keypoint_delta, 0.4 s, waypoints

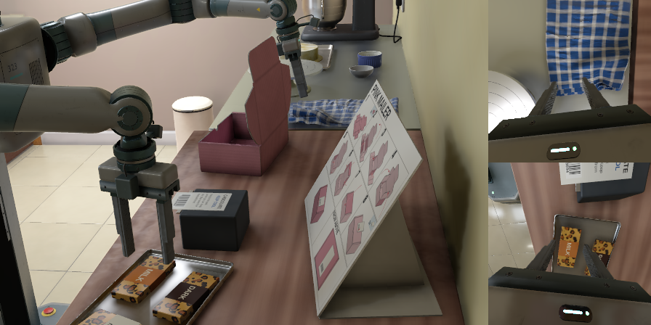R -203 565 992, 0 100 0, 91 0 -41, 70. L 146 559 1921, 21 98 -2, -8 0 -100, 64. Base. Camera 619, -2 38 93, 100 6 0

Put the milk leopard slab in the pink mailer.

R496530495 L500500500 B500500500
